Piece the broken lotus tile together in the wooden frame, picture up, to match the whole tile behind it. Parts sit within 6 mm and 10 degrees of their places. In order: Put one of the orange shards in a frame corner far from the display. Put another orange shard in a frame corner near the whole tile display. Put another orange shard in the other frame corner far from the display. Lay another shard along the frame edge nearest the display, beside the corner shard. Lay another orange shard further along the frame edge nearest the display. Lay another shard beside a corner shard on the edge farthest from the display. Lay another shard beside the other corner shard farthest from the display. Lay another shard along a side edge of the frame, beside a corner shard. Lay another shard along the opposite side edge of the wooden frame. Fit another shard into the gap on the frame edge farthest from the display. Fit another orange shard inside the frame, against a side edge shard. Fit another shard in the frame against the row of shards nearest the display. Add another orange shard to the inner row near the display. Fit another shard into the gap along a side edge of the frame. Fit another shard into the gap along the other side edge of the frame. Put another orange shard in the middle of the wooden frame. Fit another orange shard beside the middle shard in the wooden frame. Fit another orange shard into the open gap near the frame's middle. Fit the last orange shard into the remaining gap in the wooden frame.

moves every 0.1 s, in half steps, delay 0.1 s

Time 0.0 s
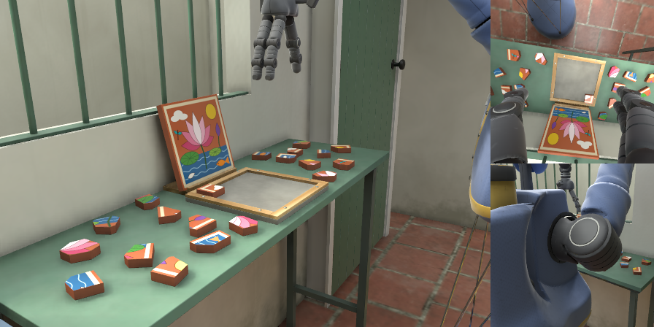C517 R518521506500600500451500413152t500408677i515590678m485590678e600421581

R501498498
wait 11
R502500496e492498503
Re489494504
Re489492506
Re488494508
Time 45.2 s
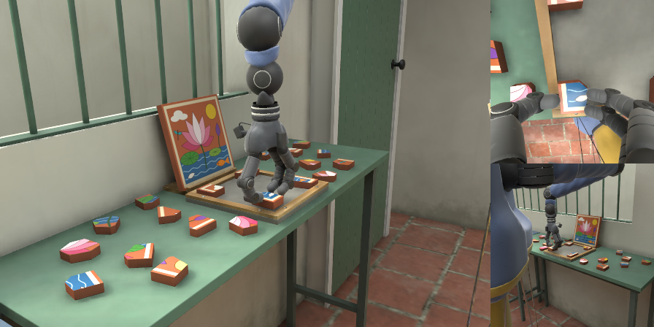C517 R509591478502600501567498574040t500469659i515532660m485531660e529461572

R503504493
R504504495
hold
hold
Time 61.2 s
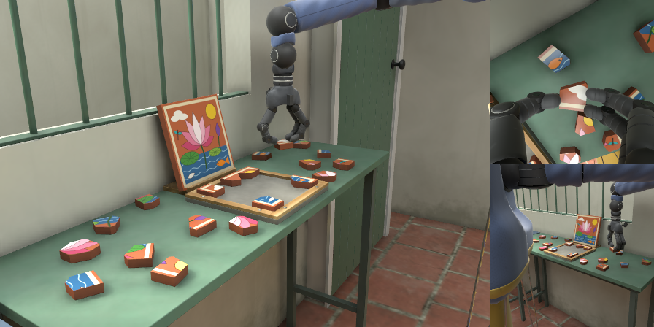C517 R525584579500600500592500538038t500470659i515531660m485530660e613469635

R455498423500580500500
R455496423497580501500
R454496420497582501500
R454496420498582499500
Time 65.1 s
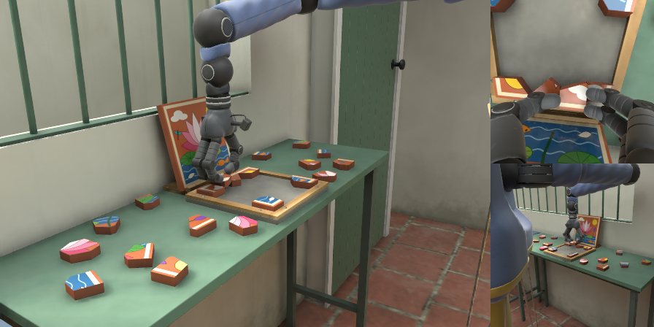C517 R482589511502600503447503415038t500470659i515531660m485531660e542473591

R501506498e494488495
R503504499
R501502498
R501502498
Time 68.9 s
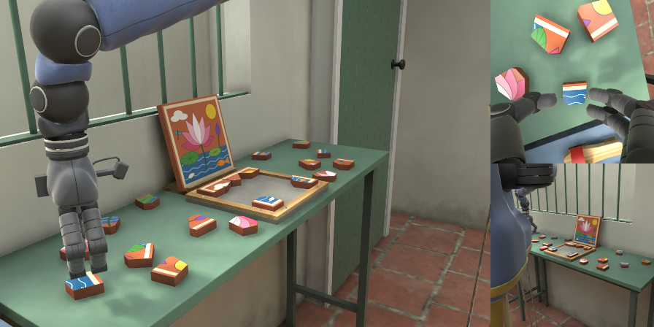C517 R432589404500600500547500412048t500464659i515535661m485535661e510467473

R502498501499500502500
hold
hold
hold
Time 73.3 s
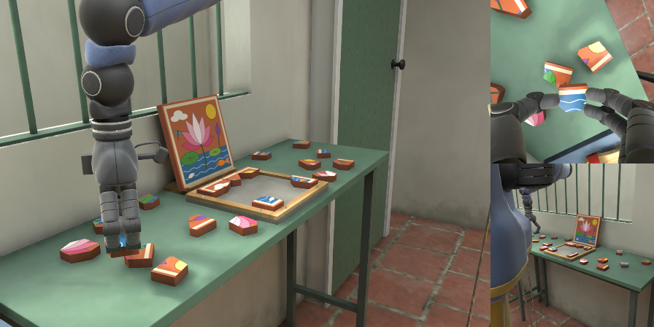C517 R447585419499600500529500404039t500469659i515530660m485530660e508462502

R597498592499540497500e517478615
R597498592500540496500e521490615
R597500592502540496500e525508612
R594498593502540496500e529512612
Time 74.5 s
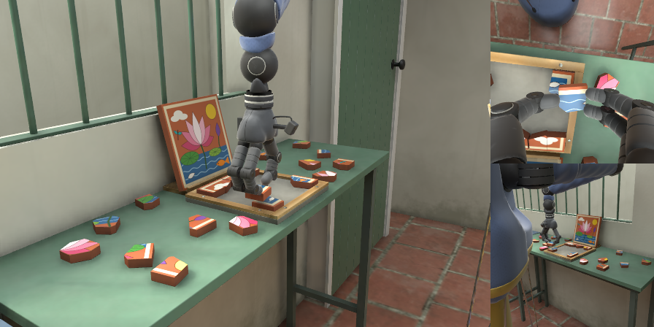C517 R506584476499600500446499416039t500469659i515530660m485530660e530460574

R548506544501520498500e533508548
R530506526501512498500e522508529
R517506512501506498500
hold
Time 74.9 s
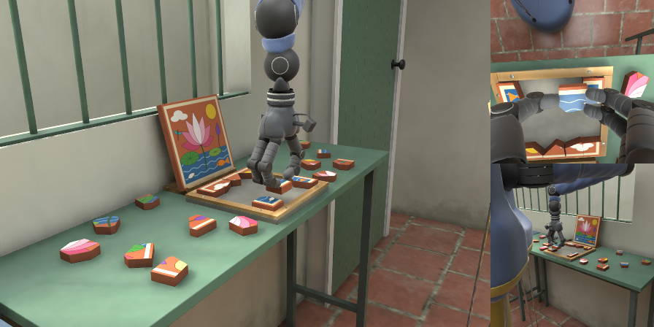C517 R517585487499600500434499425039t500469659i515530660m485530660e537462584

R503496499501500498500
hold
hold
hold
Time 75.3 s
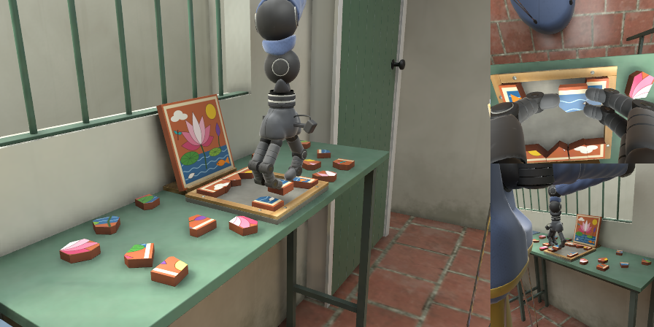C517 R517586487500600500433500426039t500469659i515530660m485530660e538462585

hold
hold
R501496498
hold
hold
R502498496
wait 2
R503502499
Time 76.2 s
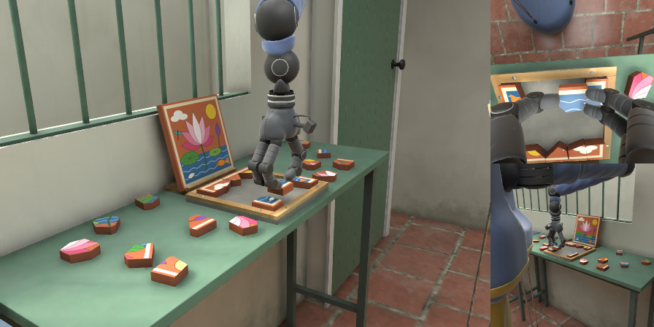C517 R517586487500600500433500426039t500469659i515530660m485530660e537462585

R505506498502500501500
R505508498
R506508496
R503508497
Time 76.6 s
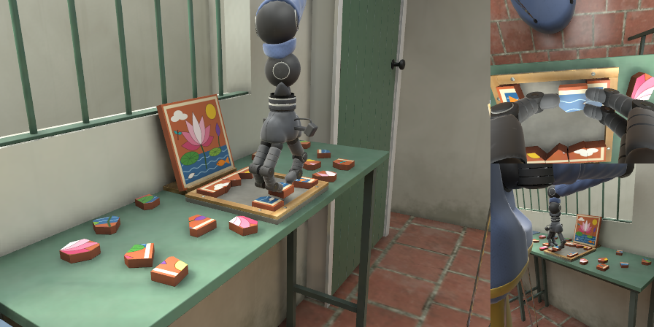C517 R518588487500600501433501426039t500469659i515530660m485530660e537463584

R501508498
R499506497
R502506496
R502506496
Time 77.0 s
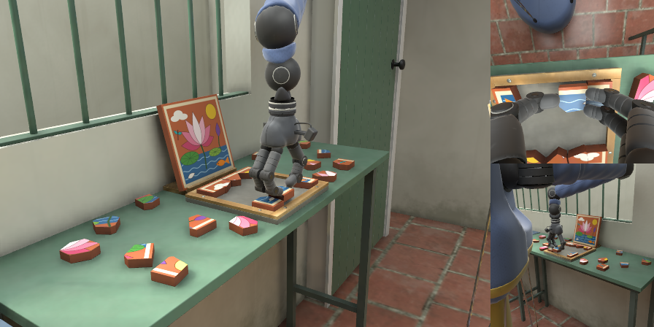C517 R518590487500600501433501426039t500469659i515530660m485530660e536465584

R502504495
R505502494
hold
R503498497
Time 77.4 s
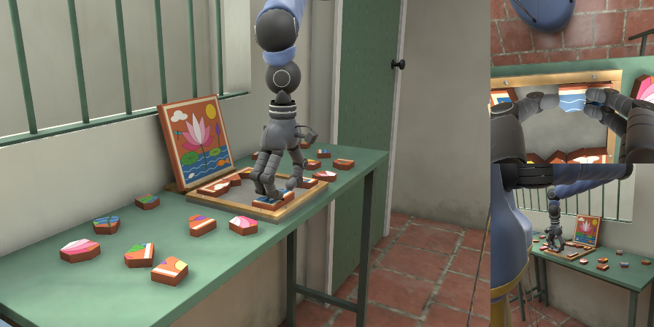C517 R518591486500600501433501426039t500469659i515530660m485530660e536466583

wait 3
Rt500506497i500495498m500496498
Rt500502499i500499499m500499499
Rt500499500i500501500m500501500
R502492501t500497500i500503500m500503500
R501478513499498502500
R499466532499496502500i500502500
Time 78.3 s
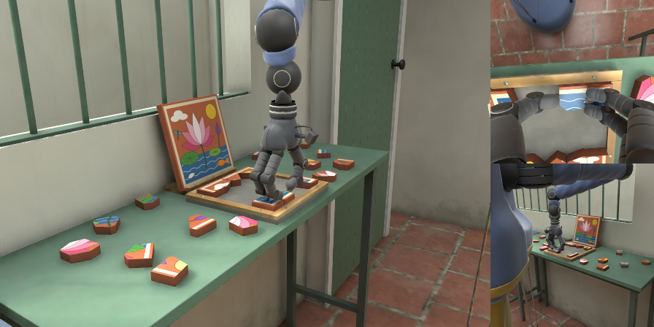C517 R518591486500600501433501426041t500468659i515531660m485531660e536466583

R497466560500492500500e548476559
R496474583500488500500
R494486607500484500500
R492496621500482500500e593504590
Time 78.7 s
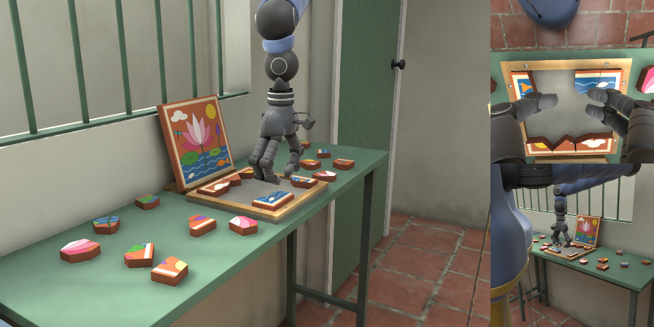C517 R517585498499600500437500422045t500466659i515533660m485533660e545462594

R490498629502480501500e596500584
R491498628502480501500e595504576
R490496629502480501500e599506573
R491498628502482501500e593512561
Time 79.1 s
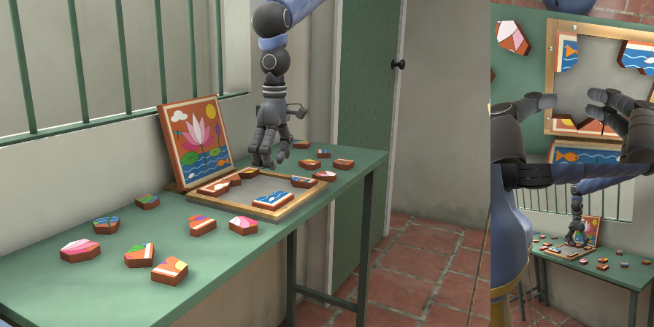C517 R515585525499600500449499414045t500466659i515533660m485533660e565462612

R490496629502482501500e588508553
R491498628502482501500e584506546
R491496628502480501500
R489498627502480501500
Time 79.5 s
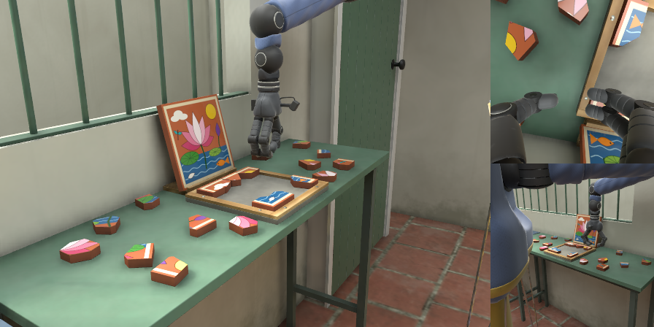C517 R513585552500600499461499408045t500466659i515533660m485533660e585463624

R491504623504482502500
R493510613504484502500
R494514596502486501500
R494516576502488501500
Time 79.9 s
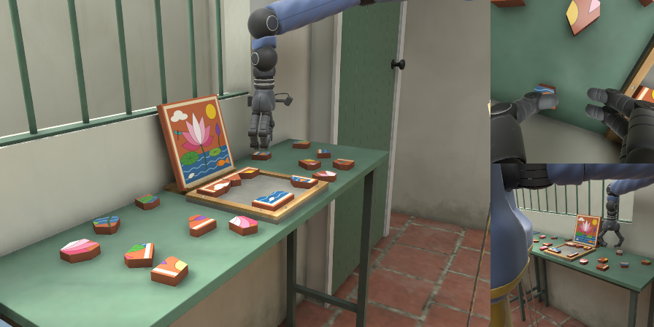C517 R511587578500600499474499403045t500466659i515533660m485533660e599466630

R496512549504492502500
R499506526504496502500e504498500
R500502509
hold
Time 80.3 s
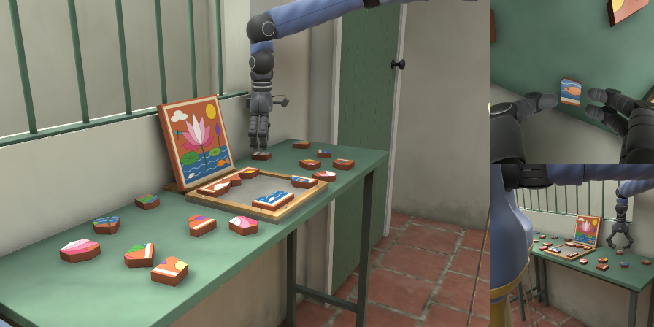C517 R510590590500600500480500402045t500466659i515533660m485533660e603467632

hold
hold
hold
R503510497e498514499
R503522497
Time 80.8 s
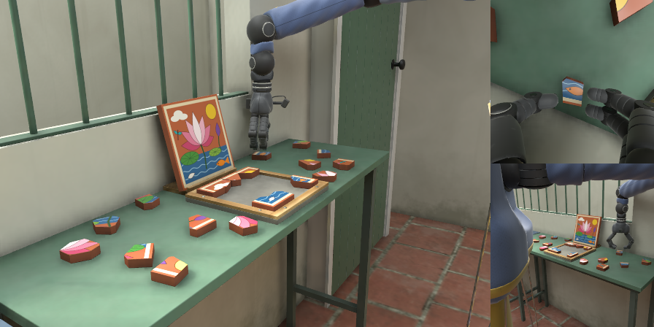C517 R510590590499600500480500402045t500466659i515533660m485533660e603467632

R503526497
R501518498
R502512496
R502502496
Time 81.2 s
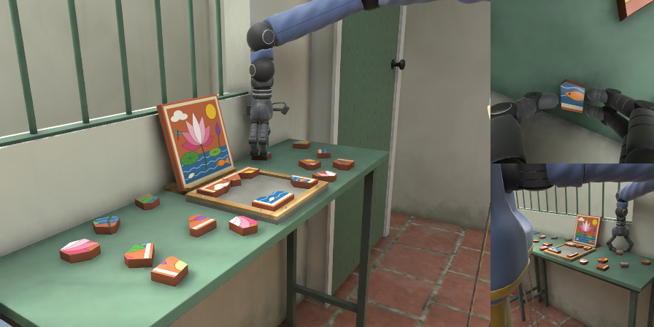C517 R510596590499600500480500402045t500466659i515533660m485533660e602469631

hold
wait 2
Rt500506500i500496500m500495500
Rt500507500i500495500
Ri500495500m500495500
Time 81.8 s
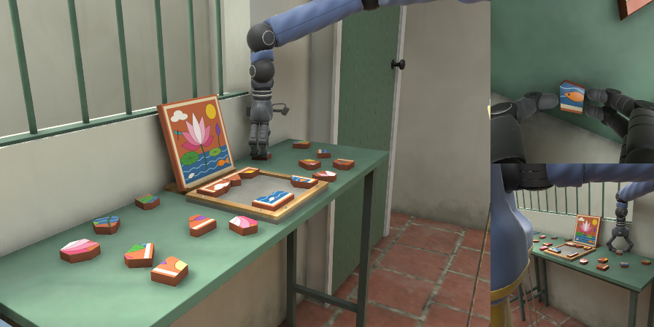C517 R510596590499600500480500402043t500467659i515532660m485532660e602469631

Rt500504500i500495500m500495500
Rt500497500i500495500m500495500
Rt500500498i500498499m500499499
Rt500504497i500497498m500497498
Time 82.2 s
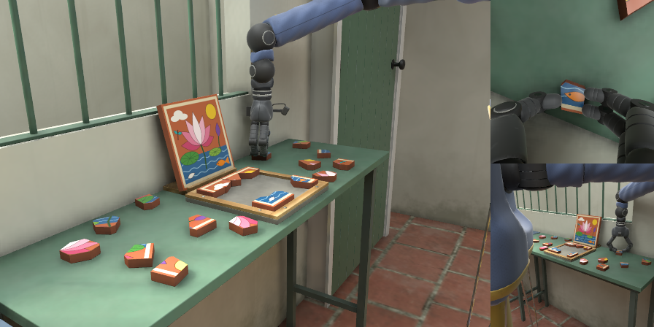C517 R510596590499600500480500402033t500472660i515527661m485527661e602469631

Rt500507496i500497497m500496497
Ri500497498m500496498
Rt500508497i500495498m500494498
hold
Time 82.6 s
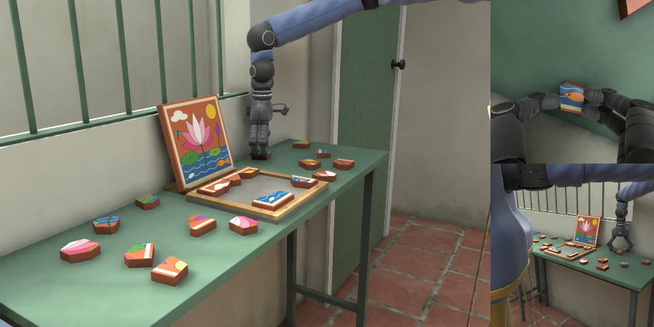C517 R510596590499600500480500402033t500471658i515527659m485526660e602469631

R503494499
R503492499
R501488498
R502484496500498500500
